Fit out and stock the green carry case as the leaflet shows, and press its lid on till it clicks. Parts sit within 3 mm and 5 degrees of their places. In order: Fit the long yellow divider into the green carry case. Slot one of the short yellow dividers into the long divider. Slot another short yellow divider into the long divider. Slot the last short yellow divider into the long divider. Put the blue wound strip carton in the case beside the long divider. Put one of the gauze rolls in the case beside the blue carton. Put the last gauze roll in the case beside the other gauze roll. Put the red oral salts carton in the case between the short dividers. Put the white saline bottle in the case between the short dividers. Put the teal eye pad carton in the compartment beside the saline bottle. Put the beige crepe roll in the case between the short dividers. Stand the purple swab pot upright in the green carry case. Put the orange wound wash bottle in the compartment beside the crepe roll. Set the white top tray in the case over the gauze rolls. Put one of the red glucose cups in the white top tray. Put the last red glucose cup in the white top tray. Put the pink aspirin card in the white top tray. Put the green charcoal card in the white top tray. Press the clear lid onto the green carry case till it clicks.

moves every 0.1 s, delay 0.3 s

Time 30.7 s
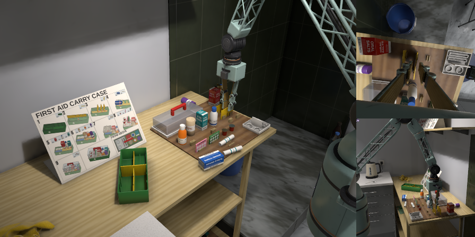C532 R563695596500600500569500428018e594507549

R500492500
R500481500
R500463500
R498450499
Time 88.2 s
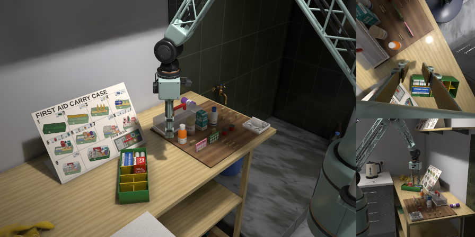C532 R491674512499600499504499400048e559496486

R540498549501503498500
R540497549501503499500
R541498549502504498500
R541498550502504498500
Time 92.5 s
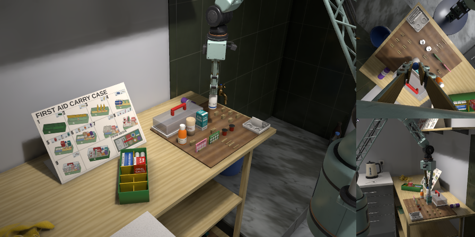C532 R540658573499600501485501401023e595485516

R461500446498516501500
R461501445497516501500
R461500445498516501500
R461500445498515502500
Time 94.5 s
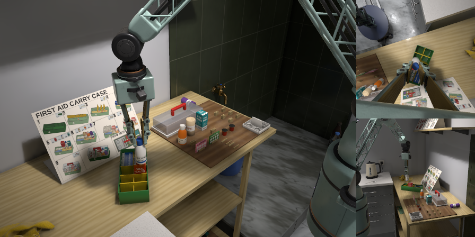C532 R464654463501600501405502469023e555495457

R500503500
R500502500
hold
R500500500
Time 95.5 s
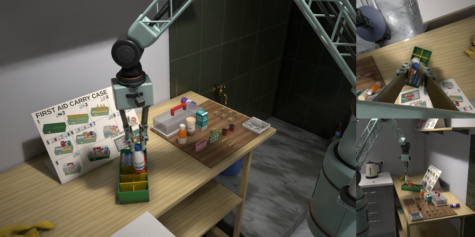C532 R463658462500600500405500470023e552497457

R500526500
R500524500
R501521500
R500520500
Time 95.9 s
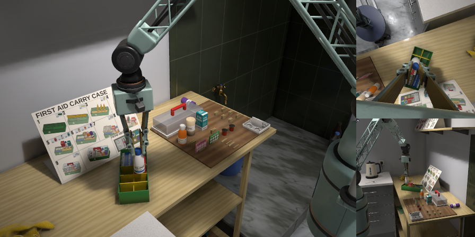C532 R463663461500600500405500470023e549500457

R500521500
R500523500
R500524500
R500519500
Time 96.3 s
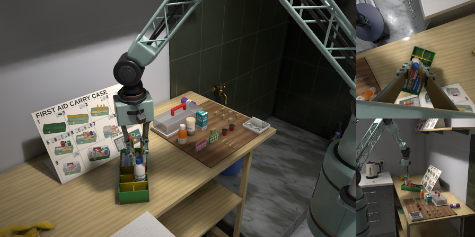C532 R463674462500600500405500470023e544504457

R500513500
R500505500
R500501500
hold
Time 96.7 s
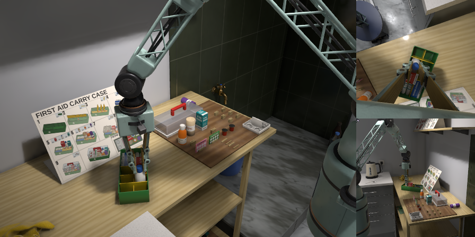C532 R463684462500600500405500470023e539510458

hold
R500500500500500500510
R500500500500500500509
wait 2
R500498500
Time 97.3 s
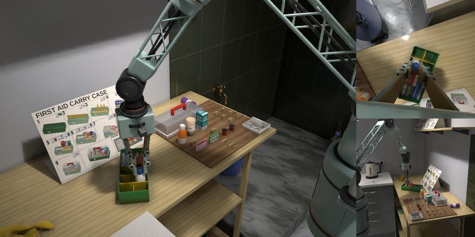C532 R463685462500600500405500470023e538510458

R500491500
R501482501500500500537
R505474508500496500500
R511473518500490500500
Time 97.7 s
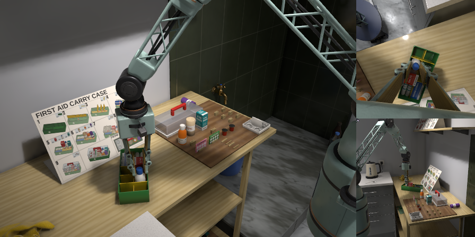C532 R463685462500600500405500470032e539510458

R521479534500482499500
R530488547500474499500
R533496555500470499500
R535499557500470499500
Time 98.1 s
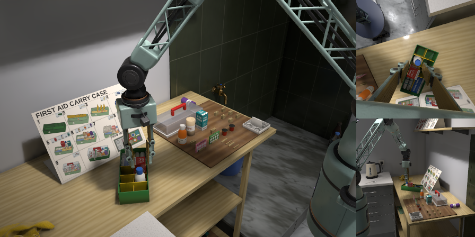C532 R465675465499600500407499463058e545504459

R535500556501470499500
R536500556501470499500
R535500556501470499500
R535500557502469499500
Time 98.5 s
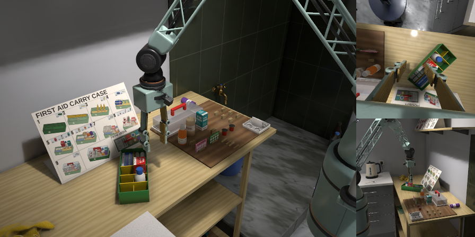C532 R476672484499600499426499433069e553498473

R535500557502469498500
R535500557502470498500
R534501557502470499500
R535501556502470499500
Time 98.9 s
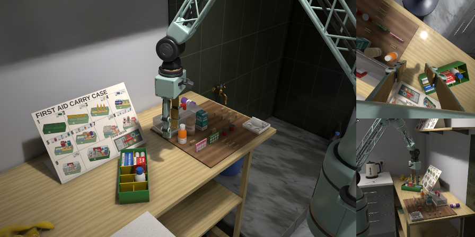C532 R493672511498600498469498405069e562494487

R535501556502470499500
R535501557502470499500
R534501556502470499500
R532502552502472499500
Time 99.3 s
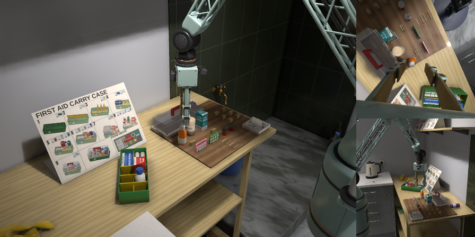C532 R507672536499600498514498401069e570493502

R527506543503477498500
R520510533503483498500
R510512519502490499500
R504512508
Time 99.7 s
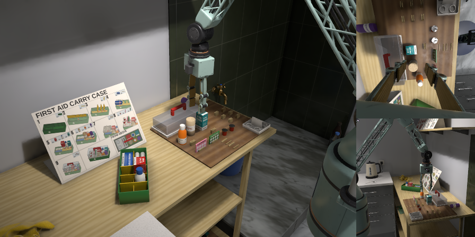C532 R521672559499600498556499417069e578494516

R501509501502500499500
R500506500
R500503500
hold
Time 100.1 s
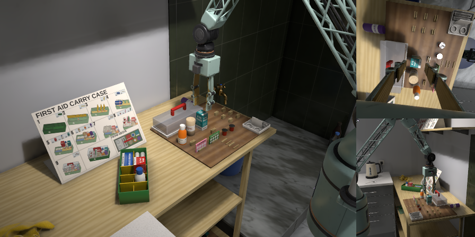C532 R527677568499600498569499428069e579497523

hold
hold
hold
hold
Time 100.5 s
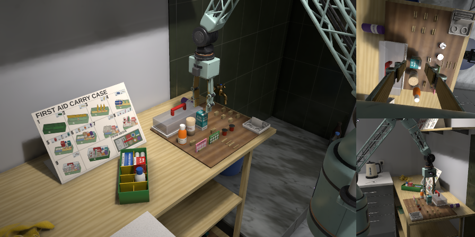C532 R527679568500600500569500427069e578498523

hold
R500506500
R500512500
R500518500
R501518499
R501515499
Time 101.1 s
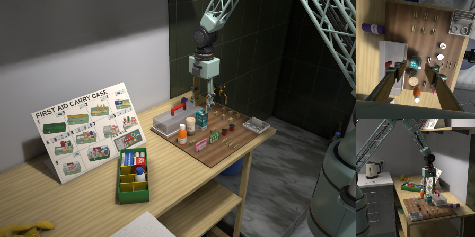C532 R527679568500600500569500427069e578498523

R500510500501499500472
R500504500
R500501500500500500500
hold
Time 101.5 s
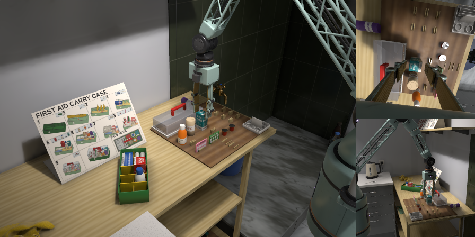C532 R527686568500600500569499427069e574503526

R500500500
hold
R500499500500500500496
R500492500
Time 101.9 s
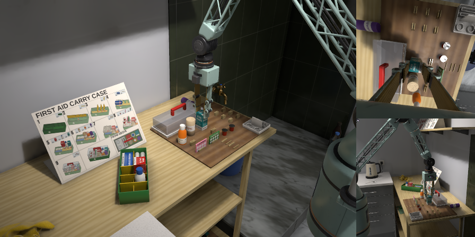C532 R527688568500600500569500428044e574503527

R500482500
R500465499
R499452498500501500500
R495446490499506500500
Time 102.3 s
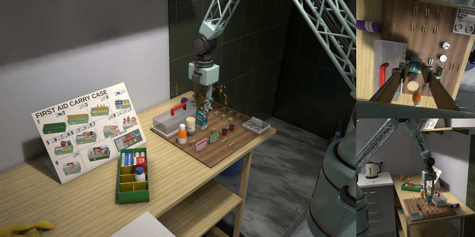C532 R527686568500600500569500428044e574502526

R488450479499511499500
R480465465499518499500
R473479454499524499500
R470492447499528500500
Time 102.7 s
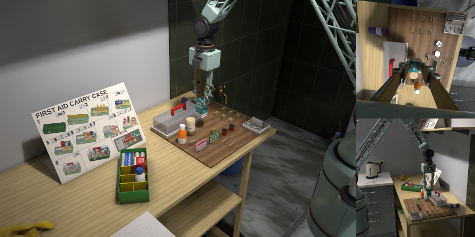C532 R526665565499600501565501424044e583492517

R469497444499530500500
R469499445498530501500
R468499444498529501500
R468500444498529501500
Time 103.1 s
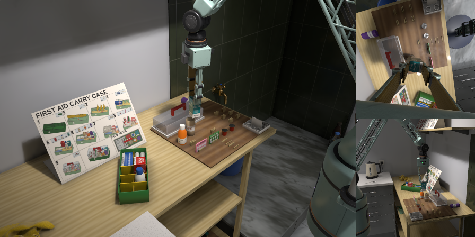C532 R515657546500600502533502406044e582486503

R468501443498530501500
R469500444498530501500
R469499444498530501500
R469500444498530501500
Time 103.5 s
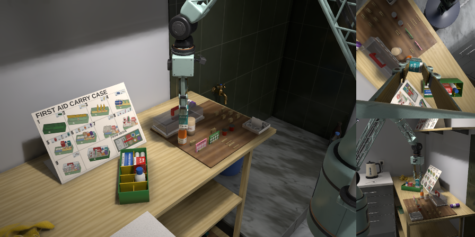C532 R504657525501600502495502400044e576485489

R469500444498529502500
R468500443498529502500
R469500443498530502500
R468501443498530501500
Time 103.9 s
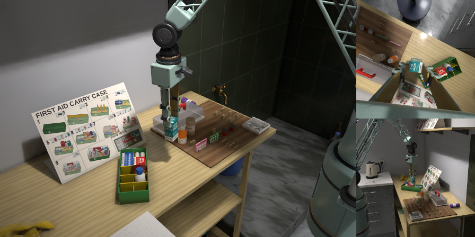C532 R490656498501600502447503415044e569487477

R469500444498530501500
R470500446498529501500
R472501449498527502500
R476504457498522502500
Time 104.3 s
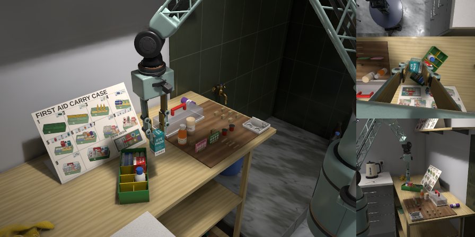C532 R477656474501600502416502446044e562490464

R481507467498517502500
R488509480498510501500
R495510491498505501500
R498508497
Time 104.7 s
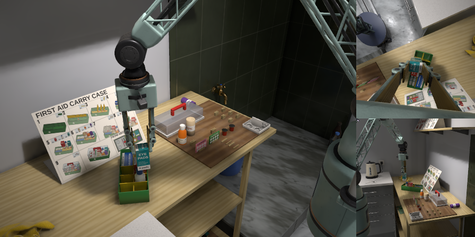C532 R466656454501600502402501480044e555494453

R499505500
R500503500
R501502500
hold
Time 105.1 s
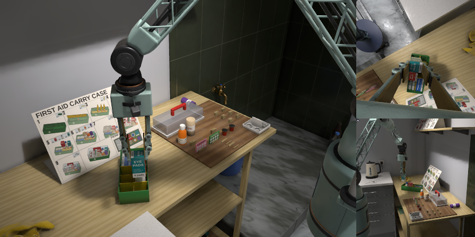C532 R464659451500600500401500487044e552497451

hold
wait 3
R499507498
R499515497
R499523498
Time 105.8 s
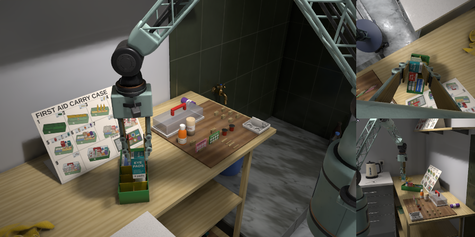C532 R464660451500600500401500487044e552497451

R500525499
R500522500
R500518500
R501513501
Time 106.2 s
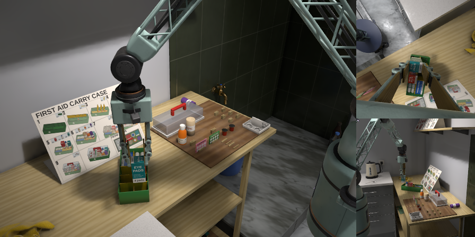C532 R464666450501600500401501487044e549500451

R501511502
R501513502
R501517501
R500523500
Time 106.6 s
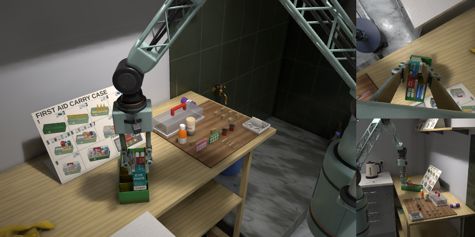C532 R464674450500600500401500487044e545504451

R500525500
R500520500
R500513500
R500505500
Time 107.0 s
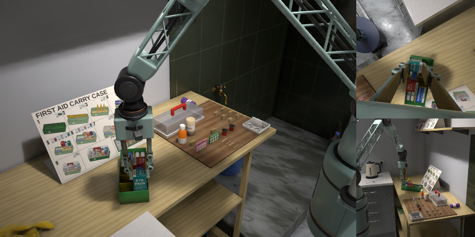C532 R464682450500600500401500487044e541508451

hold
hold
hold
R500500499500500500510
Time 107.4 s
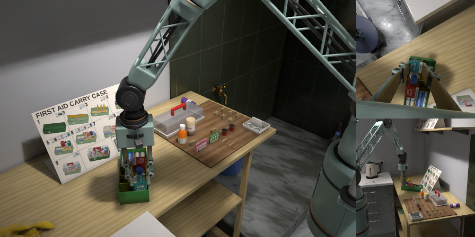C532 R464688450500600500401500487044e537511451

R500500500500500500509
hold
R500500500
R500499500
R500492500
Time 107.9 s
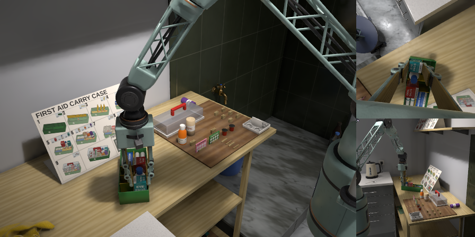C532 R464688450500600500401500487053e537511451

R501484501500500500515
R503475506
R507472515
R515478531500499500500
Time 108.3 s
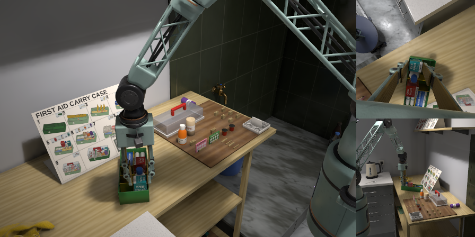C532 R464686451500600500401500487053e538510451

R522486545
R526494554500498499500
R527497556
R527500557501498499500
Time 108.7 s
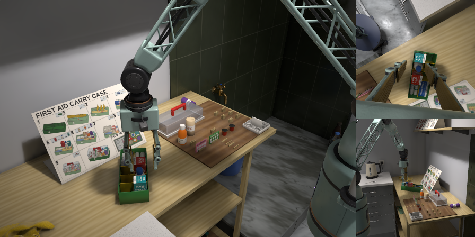C532 R469676460499600500401499486069e545503455

R527500557501498499500
R527499556
R528500557501499498500
R528500557501498499500
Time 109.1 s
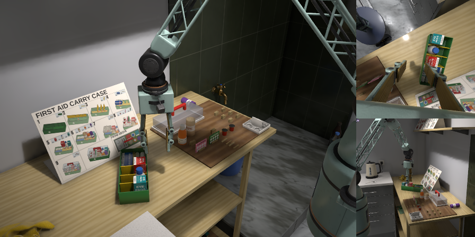C532 R480675484499600499401498483069e552498469

R527500557502498499500
R528500556
R527499556502499499500
R527500557502498499500
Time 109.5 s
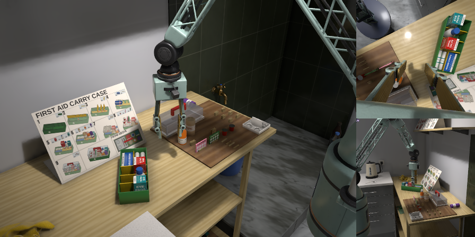C532 R491675508499600498402499481069e558496484

R527500556
R525501554502499499500
R523501549502498499500
R519504540
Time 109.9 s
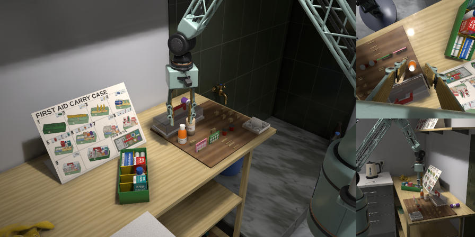C532 R503674532499600498402498478069e565495498

R514507530
R507510517
R503510506
R500508500
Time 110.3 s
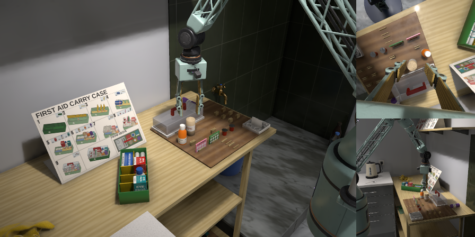C532 R511675550499600498403498477069e571497511

R499505500
R500503500
hold
hold
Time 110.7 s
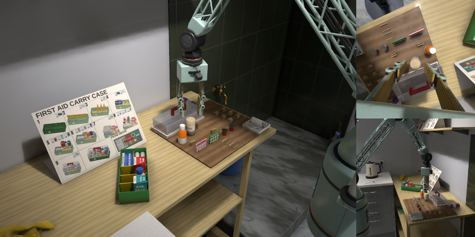C532 R513679554499600500403499477069e570499514

hold
hold
hold
hold
R500506500
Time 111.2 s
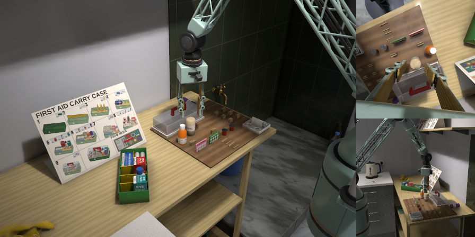C532 R513679554500600500403500477069e569499514

R500512501
R499518501
R500519500
R500515500
R500509500500500500471
R500504500
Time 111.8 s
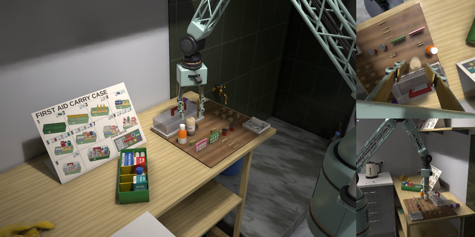C532 R513684555500600500403500477069e567502516

hold
hold
hold
hold
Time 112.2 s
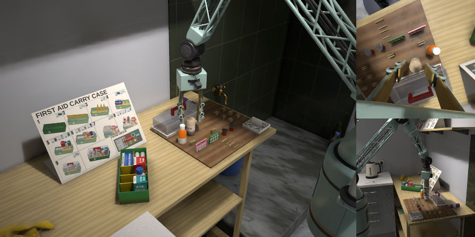C532 R513688555500600500403500477066e565505518

R500499500
R500492500500500500496
R500481500
R500464500
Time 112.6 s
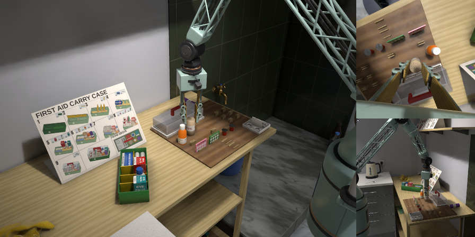C532 R513689555500600500403500477043e565505518

R499451499500499500500
R495444493500497499500
R489446486499494499500
R478459474499488499500
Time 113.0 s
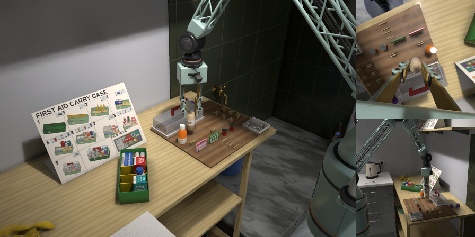C532 R512678555499600500403499476043e569500515

R469473463499483499500
R462488454500479499500
R461496451499478499500
R460501450499478500500
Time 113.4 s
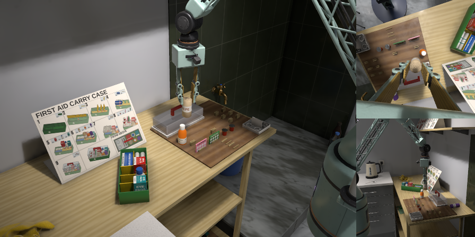C532 R507657547499600500407500464042e577489504

R459501449498477501500
R460501449498477502500
R460501450498478502500
R460501450498478501500
